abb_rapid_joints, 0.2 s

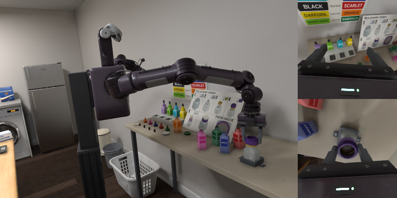R joints 102 31 -134 43 -70 34 -113, 621 -415 111, 0 0 -100, 60 -80 0, 56. L joints 87 119 -52 144 -60 8 -53, 409 356 364, 79 -10 -61, -6 -99 9, 110. Torso joints 751. Base. Camera -37 -1143 509, 25 95 -18, 96 -27 -9
T_ROB_R: MoveAbsJ [102.0,31.3,-134.4,42.9,-70.0,34.4,-113.4], vmax, fine, tool0;
T_ROB_R: g_MoveTo 55.7;
T_ROB_L: MoveAbsJ [87.3,119.0,-52.0,143.6,-59.9,8.4,-53.3], vmax, fine, tool0;
T_ROB_L: g_MoveTo 110.0;
Set_torso [750.7];
Set_base [0.0,0.0,0.0];

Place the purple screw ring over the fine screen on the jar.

T_ROB_R: MoveAbsJ [100.6,31.2,-131.6,41.0,-71.8,32.8,-104.2], vmax, fine, tool0;
T_ROB_R: g_MoveTo 45.9;
Set_base [-0.1,0.0,0.0];
